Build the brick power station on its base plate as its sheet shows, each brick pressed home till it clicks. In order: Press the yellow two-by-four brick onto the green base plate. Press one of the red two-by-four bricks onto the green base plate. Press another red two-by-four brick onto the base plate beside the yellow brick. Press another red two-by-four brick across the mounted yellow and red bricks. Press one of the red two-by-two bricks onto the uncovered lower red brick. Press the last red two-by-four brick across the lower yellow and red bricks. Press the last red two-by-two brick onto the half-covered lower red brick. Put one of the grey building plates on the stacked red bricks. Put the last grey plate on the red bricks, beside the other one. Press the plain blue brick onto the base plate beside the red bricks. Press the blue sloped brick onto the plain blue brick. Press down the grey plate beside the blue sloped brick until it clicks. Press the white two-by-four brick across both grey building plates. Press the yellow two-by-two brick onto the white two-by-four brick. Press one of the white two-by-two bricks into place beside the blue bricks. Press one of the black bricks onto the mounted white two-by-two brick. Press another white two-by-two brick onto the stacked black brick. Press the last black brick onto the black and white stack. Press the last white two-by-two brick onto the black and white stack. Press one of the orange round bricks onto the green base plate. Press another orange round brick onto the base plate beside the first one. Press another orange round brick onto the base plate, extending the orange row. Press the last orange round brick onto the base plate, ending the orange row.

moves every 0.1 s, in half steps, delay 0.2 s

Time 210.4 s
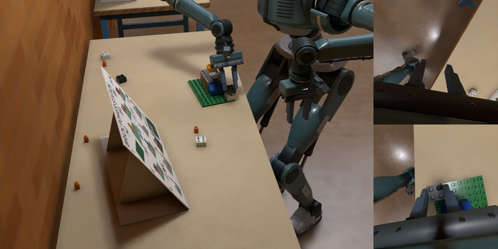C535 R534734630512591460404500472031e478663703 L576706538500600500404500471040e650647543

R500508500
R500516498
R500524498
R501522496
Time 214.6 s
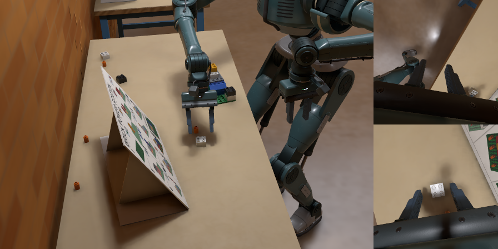C535 R506734565502591458400500495058e496666660 L576706538500600500404500471040e650647543

R496538497
R498542498
R498536498
R500522500
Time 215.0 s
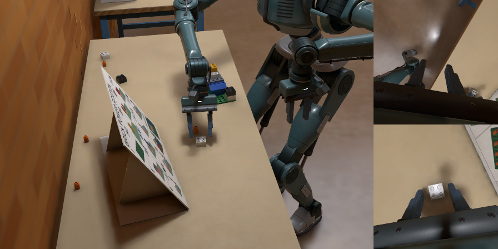C535 R505739564502591458400500495051e497668659 L576706538500600500404500471040e650647543

hold
hold
R500500500500502500472
hold
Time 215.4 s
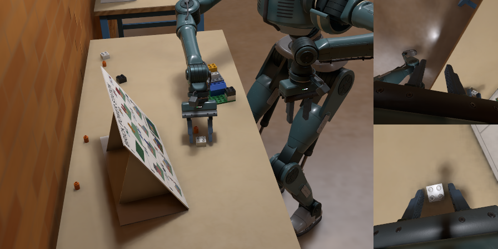C535 R505743564502591458400500495051e498671658 L576706538500600500404500471040e650647543

hold
hold
hold
hold
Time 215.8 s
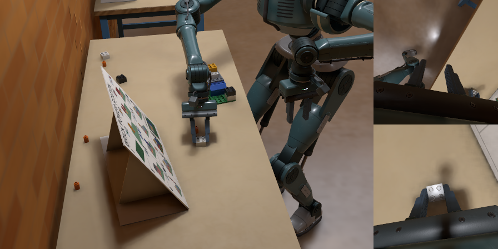C535 R505743564502591458400500496031e498671658 L576706538500600500404500471040e650647543

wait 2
R500478500
R500456502500498500490
R501448506
R507452516500498500500
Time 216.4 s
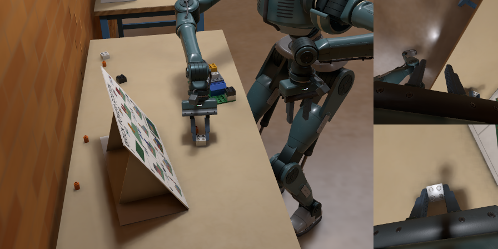C535 R505741564502591458400500496031e498670659 L576706538500600501404500471040e650647543

R517456536500496500500
R526464561500494500500
R534472581500492500500
R540478592502490498500e461470561
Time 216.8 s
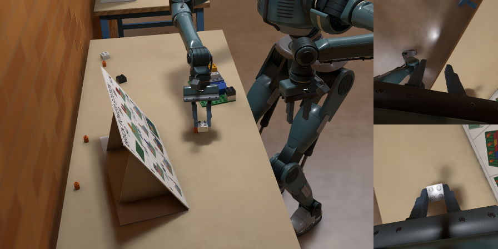C535 R508729570502591458400499494030e493664663 L576706538500600501404500471040e650647543

R541484596502490498500e464470564
R541488596502490498500 Le500498500
R543488597502488498500
R544488595500488500500
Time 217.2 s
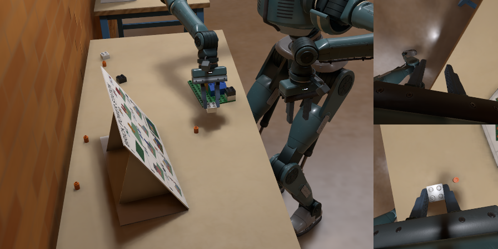C535 R516725590505591458401499487030e484657677 L576706538500600501404500471040e650647543

R543492599502488500500
R541492596502490498500
R540496592502490498500
R538504585500492500500
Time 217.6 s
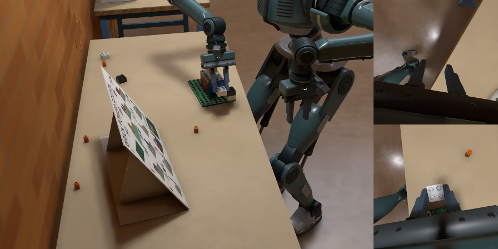C535 R526722610509591459402499478030e479653690 L576706538500600501404500471040e650647543

R531514570500494500500
R524522552500494498500
R514532530
R504534511502498500500
